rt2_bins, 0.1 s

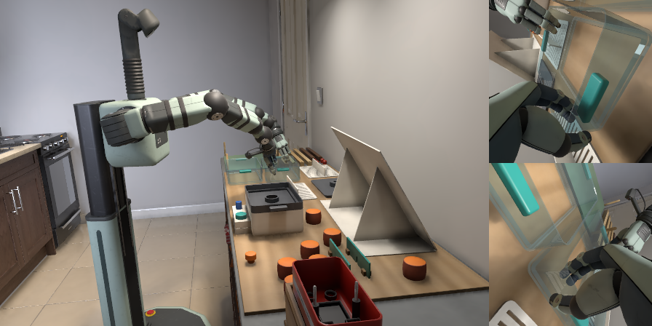R 532 189 63, 31 4 -95, -12 99 0, 21, tips 13 23 104, 20 56 105, 5 56 105, -9 33 56. L 593 406 65, 40 4 -91, -12 99 -1, 21, tips 12 -22 104, 20 -56 105, 5 -56 105, -8 -34 56. Base. Camera 553 -1310 462, -9 97 -23, 100 8 -6

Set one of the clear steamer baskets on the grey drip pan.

0 128 128 128 128 128 128 203 128 130 128 128 125 128 128 125 128 128 128 128 128 128 128 128 128 128 215 128 128 128 128 128 128 128 128 128 128 128 128 128 128 128
